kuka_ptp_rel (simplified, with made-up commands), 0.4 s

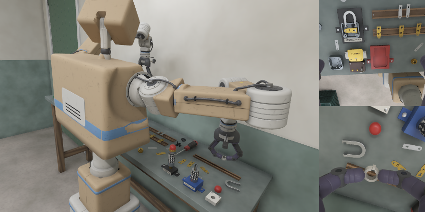R joints 124 79 -120 134 -82 -2 34, 293 -419 141, 18 0 -98, -35 94 -6, 15, tips 0 -17 130, 0 15 129. L joints 136 17 -115 87 -85 43 -118, 399 204 327, 0 0 -100, 0 -100 0, 126, tips 0 75 146, 0 -74 147. Torso joints 550. Base. Camera -386 -675 569, 69 65 -32, 70 -71 7

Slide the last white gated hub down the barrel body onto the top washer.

R: PTP_REL {A1 0.37, A2 2.49, A3 0.70, A4 3.59, A5 -1.39, A6 -0.72, A7 4.27}
R: GRIP(0.0)
L: PTP_REL {A1 -0.02, A2 -0.03, A3 -0.03, A4 -0.06, A5 0.01, A6 0.01, A7 -0.04}
